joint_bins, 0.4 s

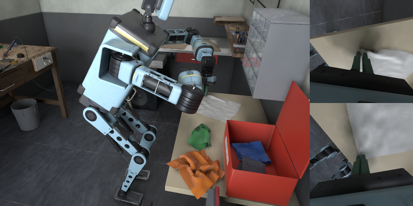R joints 107 20 -97 120 -115 82 34, 373 -5 14, 10 12 -99, 93 -37 5, 2. L joints 119 48 -107 115 83 -65 -45, 455 187 15, 1 -16 -99, 92 -38 7, 8. Torso joints 338. Base. Camera 430 -1146 672, -19 85 -49, 97 22 0

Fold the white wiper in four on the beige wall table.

128 128 128 129 128 129 129 0 128 130 128 131 127 128 130 0 128 128 128 128
